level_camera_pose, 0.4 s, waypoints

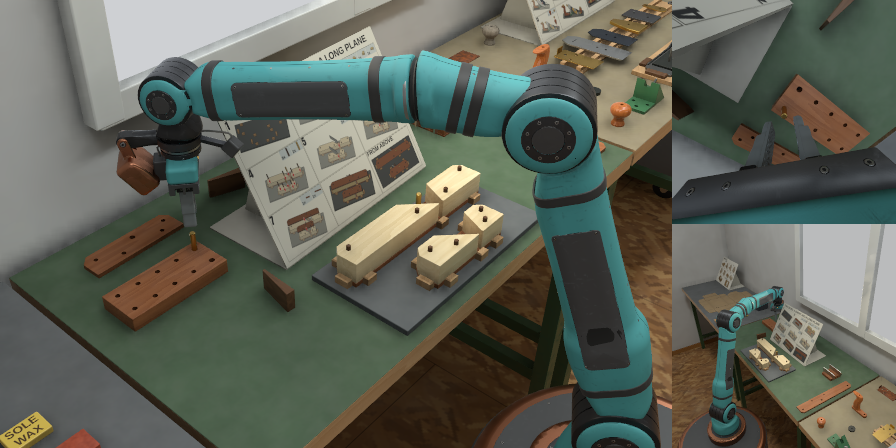R -248 777 1081, 0 100 0, 15 0 -99, 28. Base. Camera 1730, 0 60 80, 100 1 0
R438694520500600500515500401028 B500500500

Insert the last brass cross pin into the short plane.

R438703520500600500515500401028
